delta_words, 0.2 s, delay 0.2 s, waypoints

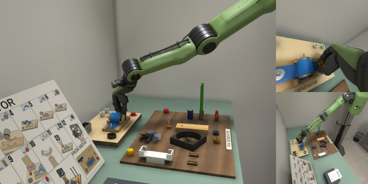R -80 369 1029, 8 100 5, -54 0 84, 15, tips 14 31 124, 24 62 125, 6 60 124, -10 40 59. Base. Camera 428, -1 27 96, 100 3 0

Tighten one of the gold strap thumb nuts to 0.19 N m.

R up 1 near 1 tipnear 5 cw 25 tipleft 14 close 14t504524491i498488495m500491496r500501498 B500500500
